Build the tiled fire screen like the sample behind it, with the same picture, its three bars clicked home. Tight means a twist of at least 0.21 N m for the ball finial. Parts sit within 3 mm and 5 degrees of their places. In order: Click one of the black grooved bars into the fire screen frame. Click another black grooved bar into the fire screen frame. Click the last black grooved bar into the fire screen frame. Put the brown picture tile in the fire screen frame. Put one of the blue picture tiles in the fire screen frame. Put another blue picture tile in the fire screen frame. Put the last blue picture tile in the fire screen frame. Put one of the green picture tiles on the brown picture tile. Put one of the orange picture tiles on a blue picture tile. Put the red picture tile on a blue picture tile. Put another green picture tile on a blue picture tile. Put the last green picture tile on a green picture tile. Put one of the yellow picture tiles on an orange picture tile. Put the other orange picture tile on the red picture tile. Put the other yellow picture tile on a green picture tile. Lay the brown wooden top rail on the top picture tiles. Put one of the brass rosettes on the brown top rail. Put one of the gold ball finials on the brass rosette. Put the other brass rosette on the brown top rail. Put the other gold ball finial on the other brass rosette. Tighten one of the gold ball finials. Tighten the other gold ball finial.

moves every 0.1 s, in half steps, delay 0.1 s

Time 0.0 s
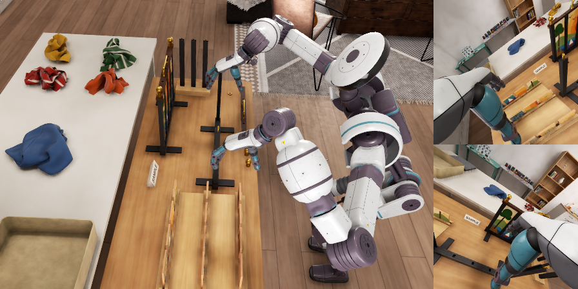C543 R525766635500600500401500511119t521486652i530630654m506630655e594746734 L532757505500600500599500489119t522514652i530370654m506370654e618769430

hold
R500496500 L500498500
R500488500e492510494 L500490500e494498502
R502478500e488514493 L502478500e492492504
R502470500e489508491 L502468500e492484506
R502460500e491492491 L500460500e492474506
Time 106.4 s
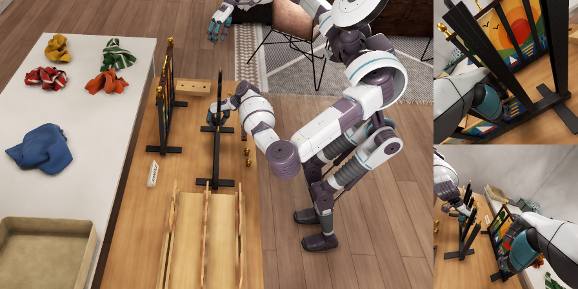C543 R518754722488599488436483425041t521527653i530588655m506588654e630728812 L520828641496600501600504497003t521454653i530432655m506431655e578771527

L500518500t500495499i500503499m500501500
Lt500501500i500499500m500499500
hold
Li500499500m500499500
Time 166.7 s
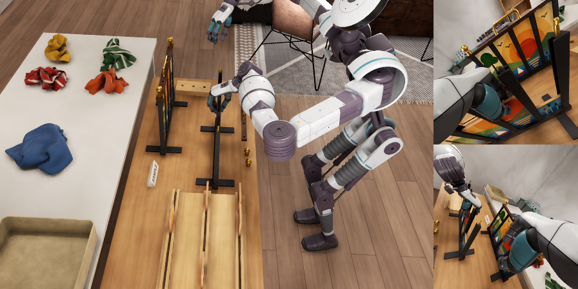C543 R518754722489599488436483425041t521527653i530588655m506588654e630728812 L520803641495600501600505499003t521454653i529432655m506431654e571747526

L500516500t501495499i500504499m500502500
Lt500501500i500499500m500499500
hold
Li500499500
Lt500501500i500499500m500499500
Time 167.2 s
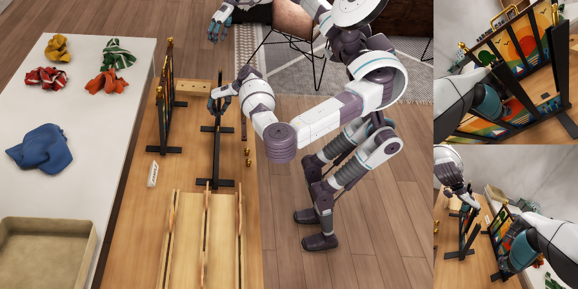C543 R519754722488599488436483425041t521527653i530588655m506588654e630728812 L520806642495600501600505499006t521456654i530430656m506429655e572749526

Lt500503500i500497500m500497500
Lt500506500i500493499m500493500
Lt500504500i500494499m500495500
Lt500501500i500497500m500498500
hold
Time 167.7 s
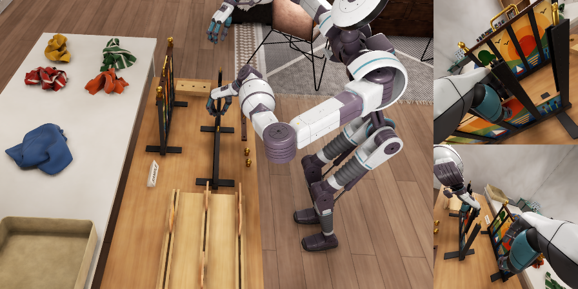C543 R519754722489599488436483425041t521527653i530588655m506588654e630728812 L520807641495600501600505499017t521461654i530425655m506424655e572749526

Li500501500
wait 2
L500478500t500502500i500497500m500498500
L502456500t500504500i500495500m500496500
L504444501m500496500
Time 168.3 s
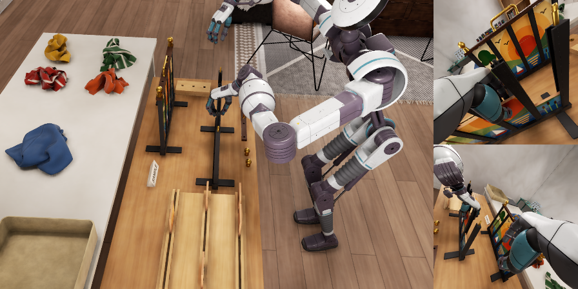C543 R518754722489599488436483425041t521527653i530588655m506588654e630728812 L520806641495600501600505499016t521461654i530424655m506424655e571749526

L514452500e496472497
L538464500e499476494
L565472499e504486490
L586480494e508494487
